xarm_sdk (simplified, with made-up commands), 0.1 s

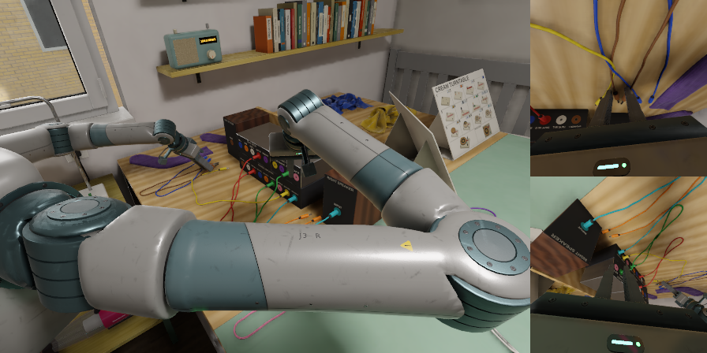R 558 -352 202, 54 20 -82, -35 94 0, 21. L 779 107 20, 55 -14 -82, 23 97 0, 29. Base. Camera -64 -543 595, 77 35 -53, 38 -92 -7
right.set_servo_cartesian([557.8, -352.4, 201.9, 180.0, 35.1, -159.8])
right.set_gripper_position(137)
left.set_servo_cartesian([779.0, 107.4, 19.7, -179.7, 34.7, 166.7])
left.set_gripper_position(191)
base.move(0.0, 0.0, 0.0)

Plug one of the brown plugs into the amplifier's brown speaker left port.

right.set_servo_cartesian([558.1, -352.6, 201.8, 180.0, 35.1, -159.8])
left.set_servo_cartesian([784.7, 101.5, 18.7, -179.7, 34.6, 166.6])
left.set_gripper_position(154)
